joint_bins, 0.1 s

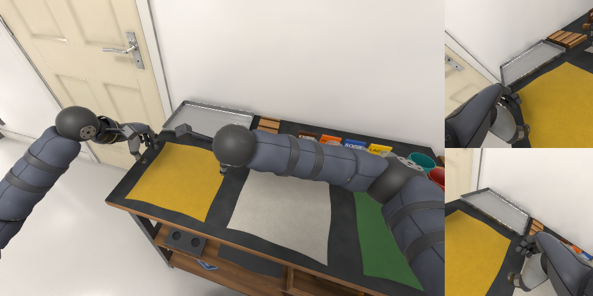R joints 72 13 -77 114 36 -106 98, 483 40 100, 6 13 -99, 98 -18 4, 46, tips 15 16 124, 21 77 125, 4 78 125, -12 78 122, -28 80 109. L joints 23 52 -13 119 54 -80 25, 512 283 78, 1 -13 -99, -99 17 -3, 46, tips 15 -17 124, 21 -77 125, 4 -77 125, -12 -78 122, -28 -80 110. Torso joints 609. Base. Head 7 46. Camera 130 10 522, 69 8 -72, 12 -99 0

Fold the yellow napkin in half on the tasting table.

131 123 118 122 129 134 136 124 128 128 128 128 128 128 128 128 128 128 128 128 128 128 128 124 127 127 127 126 133 126 121 128 128 128 128 128 128 128 128 128 128 128 128 128 128 128 129 128 128 128 128 128
